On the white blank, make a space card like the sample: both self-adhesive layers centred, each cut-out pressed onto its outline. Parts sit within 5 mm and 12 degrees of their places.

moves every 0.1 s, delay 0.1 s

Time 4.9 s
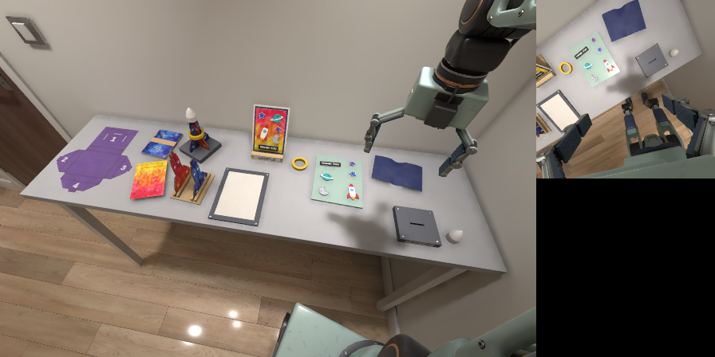C552 R568596338500600500589500455138e546499258

hold
B500502500
B501506500
B503512500
B505518500
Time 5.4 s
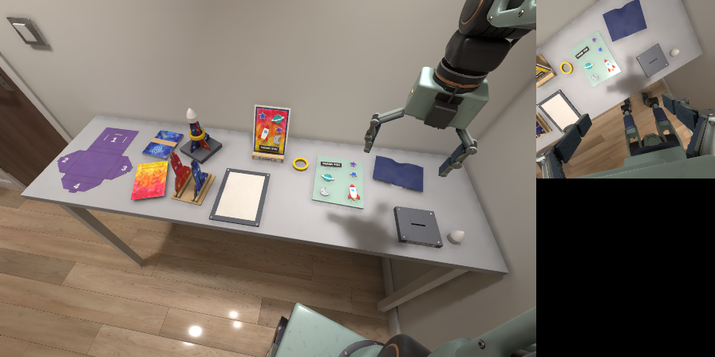C552 R568596338500600500589500455138e547499258

B506524500
B507528500
B507531500
B508533500
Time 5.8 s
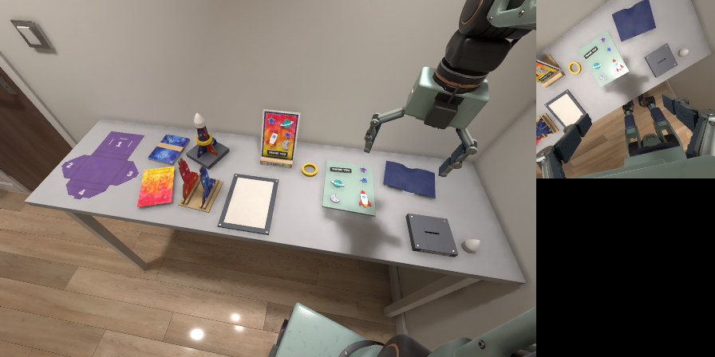C552 R568596338500600500589500454138e548499257

B508535500
B508536500
B508534500
B508531500
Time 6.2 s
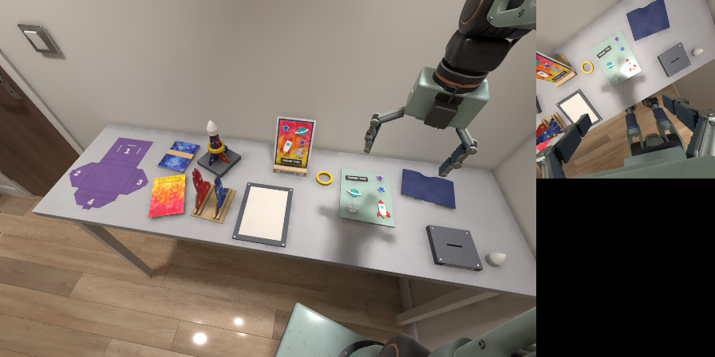C552 R568596338500600500589500454138e548499256

B507528499
B506525499
B504519500
B503514501
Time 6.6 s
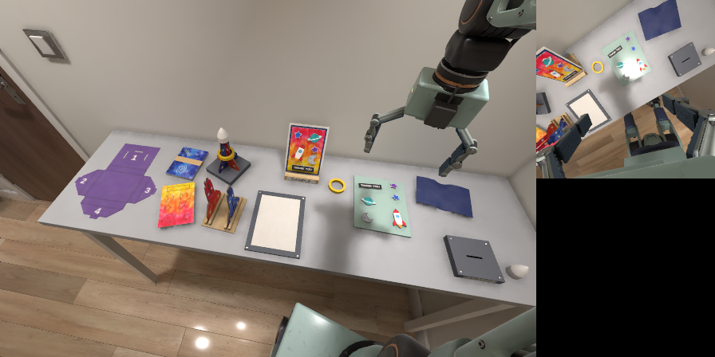C552 R568596338500600500589500454138e547499257

B502508500
hold
hold
hold
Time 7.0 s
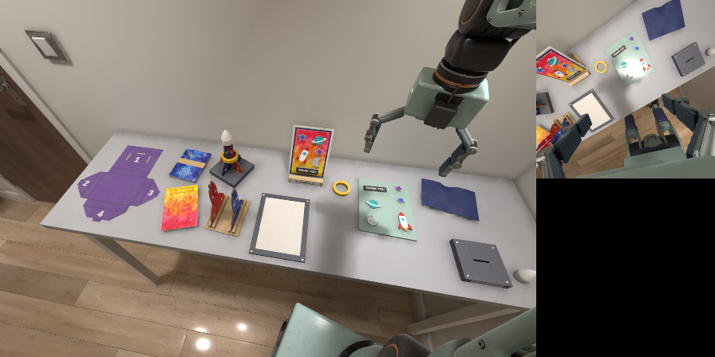C552 R568596338500600500589500454138e546499258

hold
hold
R512510504500494500500
R525521508500487500500
R533527511500484500500
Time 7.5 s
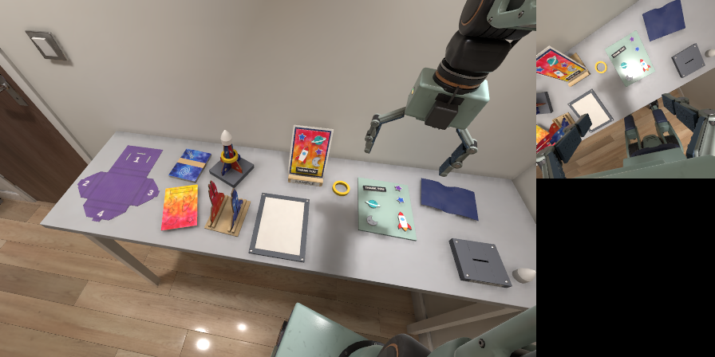C552 R570597339500600500591500458138e548499259

R534527511500482500500
R532527510500481500500
R530526509501481500497
R529525509501481499500
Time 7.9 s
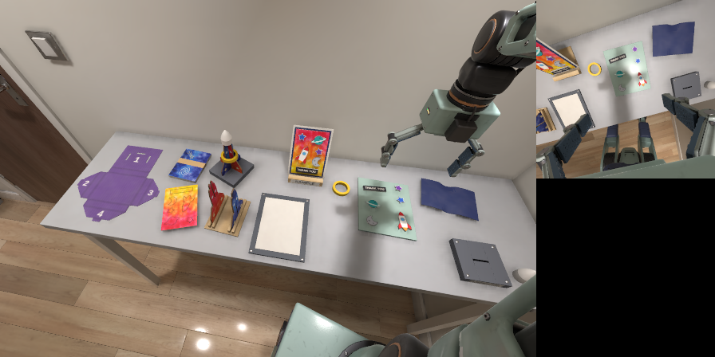C552 R584609343499600499599501483138e558503269

R529524509501481499496
R528524509500481499500
R528523508500481499500
R527522508501482500500
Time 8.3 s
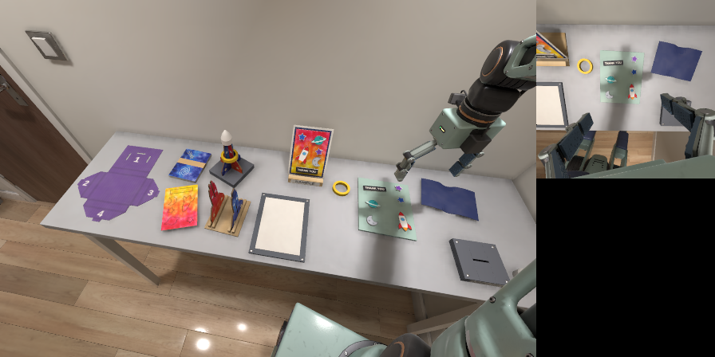C552 R597620347500600499599500513134e568509276

R528522509501482500500
R529523509501481499500
R527523509500481499497
R526522509500481500500
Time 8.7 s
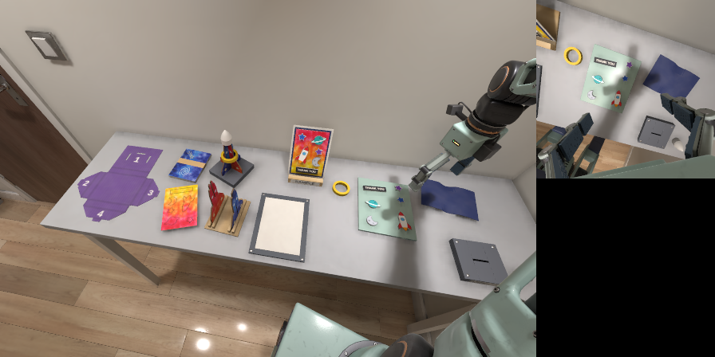C552 R610630351500600500591501541134e579517281

R528524509501481500500
R528525509501481499500
R528525509501481499500
R529525510501482499500
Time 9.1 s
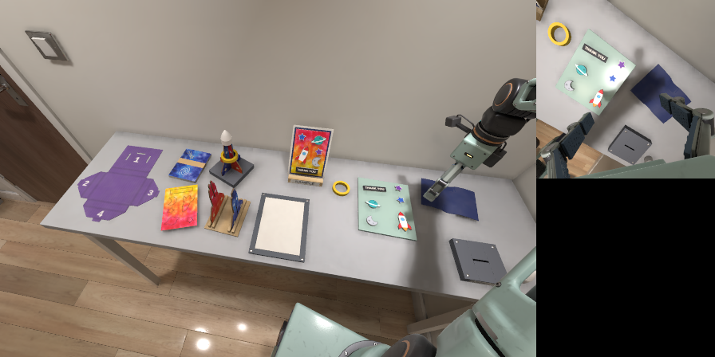C552 R622640355500600499576501566131e589527286

R531527509500481500500
R531528509500481500500
R532529510501482499500
R529526510501484499500
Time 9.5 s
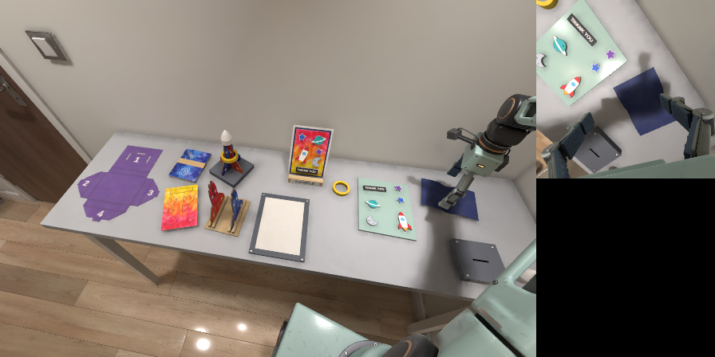C552 R635652359499600499553501585131e599542291

R524522508501487499500
R514513504501493499500
hold
hold
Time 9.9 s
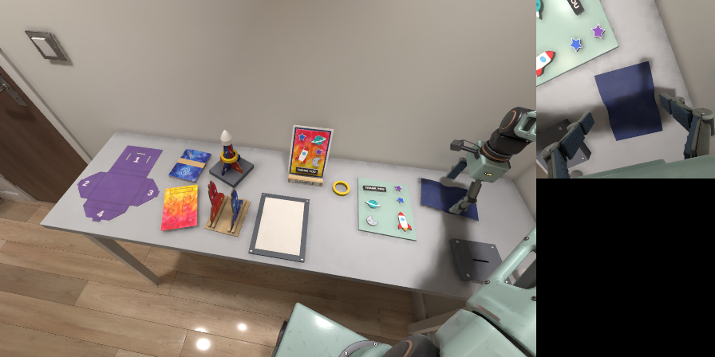C552 R645662362499600499536501593131e605554294

R500500500
R501501500
R505506501
R509511501
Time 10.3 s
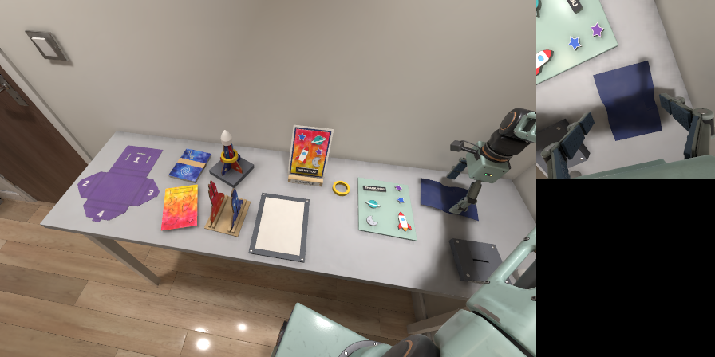C552 R645662362500600500537500593131e605554294

R512514501500501500500
R511513502
R507511501
R502509500
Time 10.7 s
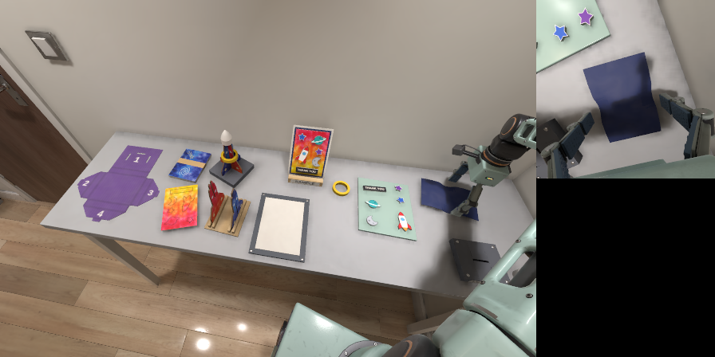C552 R650667363500600500537500593131e606561295

R500506500
R500504500
R500502501
hold
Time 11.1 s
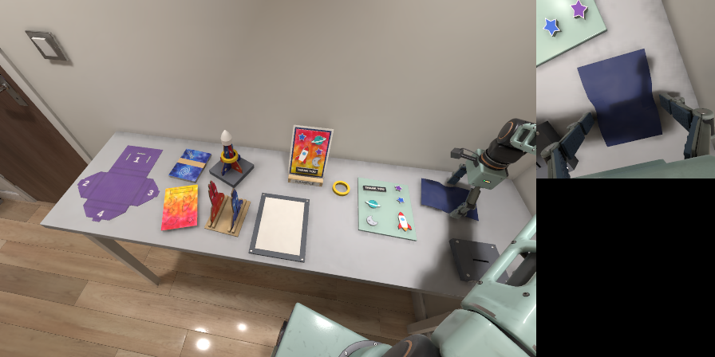C552 R650670363500600500537500593131e607563296

hold
R500500500500500500481
hold
hold
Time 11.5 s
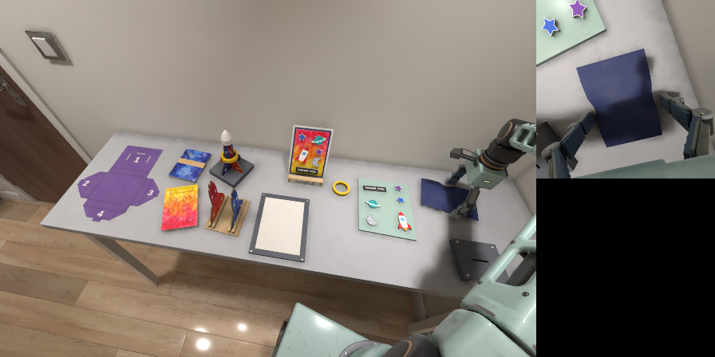C552 R650670363500600500537500593127e607563296

hold
hold
hold
hold
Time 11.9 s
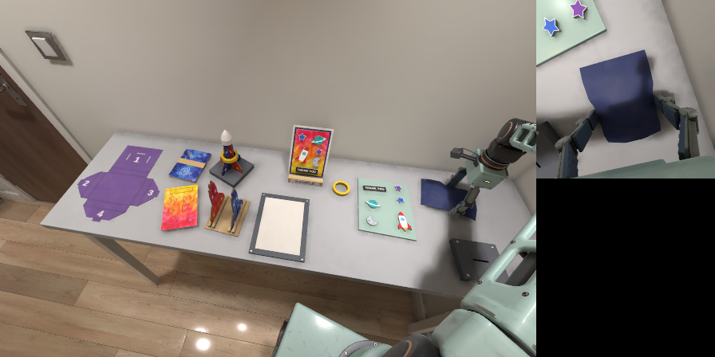C552 R650670363500600500537500593113e607563296

hold
R500495500
R500488500
R500478500
R500471500
